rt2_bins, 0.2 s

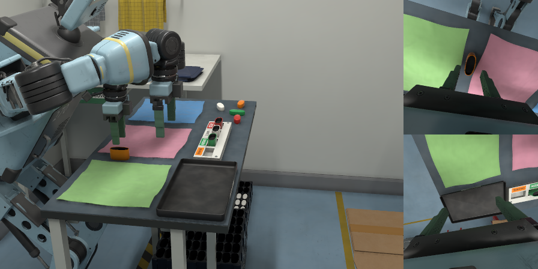R 505 -250 188, 0 0 -100, 0 100 0, 110. L 312 -87 74, 0 0 -100, -2 100 0, 46. Base. Camera 811 -1400 642, -17 91 -38, 98 18 -2

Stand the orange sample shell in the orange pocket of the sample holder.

0 128 128 128 128 128 128 0 128 128 124 128 128 128 147 128 128 128
